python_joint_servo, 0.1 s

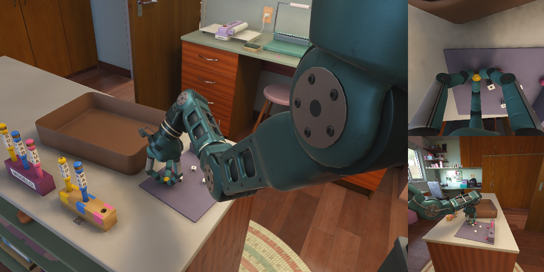R joints 56 33 66 40 -100 93, 406 -354 23, 0 0 -100, -79 -62 0, 13, tips 0 -14 152, 14 8 153, -13 8 153. Torso joints 672. Base. Camera 158 244 614, 20 -80 -56, -96 -28 6
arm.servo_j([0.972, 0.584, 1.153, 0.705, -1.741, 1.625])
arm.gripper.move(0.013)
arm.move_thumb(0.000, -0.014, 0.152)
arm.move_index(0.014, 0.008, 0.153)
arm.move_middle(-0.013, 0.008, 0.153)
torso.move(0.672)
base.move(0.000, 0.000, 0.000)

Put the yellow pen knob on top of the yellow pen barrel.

arm.servo_j([0.972, 0.584, 1.164, 0.706, -1.749, 1.632])
arm.gripper.move(0.000)
arm.move_thumb(0.000, -0.005, 0.148)
arm.move_index(0.001, 0.001, 0.147)
arm.move_middle(-0.002, 0.001, 0.146)
